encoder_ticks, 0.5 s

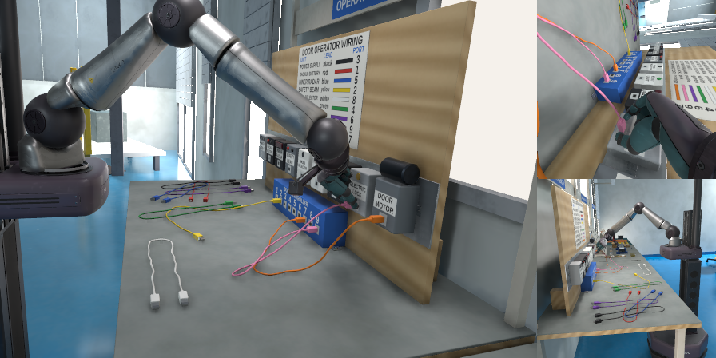R joints 32 54 3 71 -117 -62 5, 687 -167 165, 71 4 -70, -5 100 0, 15, tips 17 26 124, 15 69 125, 7 44 66, -10 42 58, -22 41 53. Torso joints 720. Base. Camera 227 -926 392, 32 92 -21, 95 -31 6
2410,2663,2082,2853,720,1337,2107,15,17,26,124,15,69,125,7,44,66,-10,42,58,-22,41,53,720,0,0,2048

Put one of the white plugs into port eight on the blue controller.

2452,2554,2110,3036,784,1428,2049,16,15,25,124,15,68,125,6,44,74,-10,41,64,-21,40,58,721,0,0,2048
